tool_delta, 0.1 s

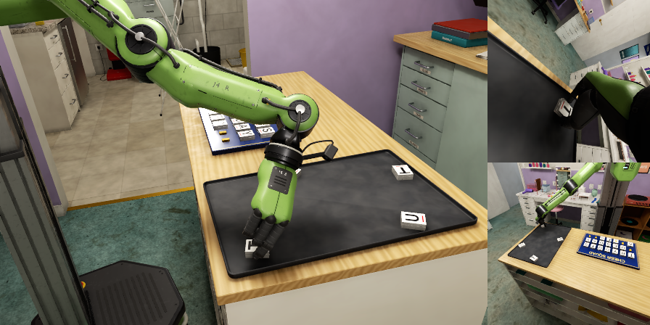R -5 440 520, -43 90 3, -8 -1 -100, 21, tips 15 22 124, 15 72 125, 6 44 74, -10 40 66. Base. Camera 1344, -3 48 88, 100 7 0

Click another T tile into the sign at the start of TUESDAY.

R503500506501501500495t500504500i500497500m500500500r500500500 B500500500
